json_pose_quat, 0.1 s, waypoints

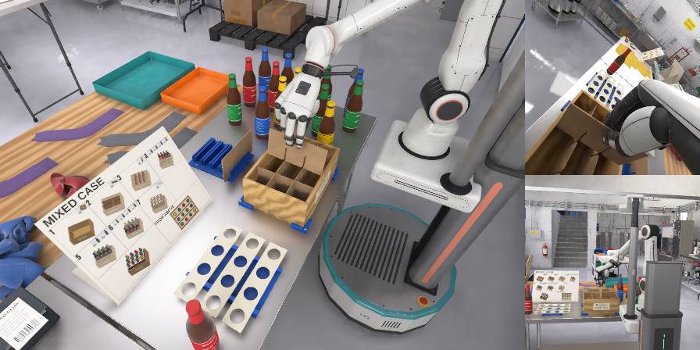R 414 304 223, 5 8 -100, -1 100 8, 0, tips 21 57 176, 33 76 178, 8 76 178, -15 61 80, -31 59 72. Base. Camera 137 1034 859, 34 -61 -71, -88 -48 0
{"arm": {"position": [0.414, 0.304, 0.223], "rotation": [0.026, -0.002, 0.999, 0.041], "gripper": 0.000, "thumb": [0.021, 0.057, 0.176], "index": [0.033, 0.076, 0.178], "middle": [0.008, 0.076, 0.178], "ring": [-0.015, 0.061, 0.080], "little": [-0.031, 0.059, 0.072]}, "base": [0.000, 0.000, 0.000]}

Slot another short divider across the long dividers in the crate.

{"arm": {"position": [0.418, 0.303, 0.216], "rotation": [0.007, -0.001, 0.999, 0.041], "thumb": [0.024, 0.081, 0.167], "index": [0.030, 0.063, 0.173], "middle": [0.008, 0.064, 0.172], "ring": [-0.014, 0.060, 0.079]}, "base": [0.000, -0.001, 0.000]}
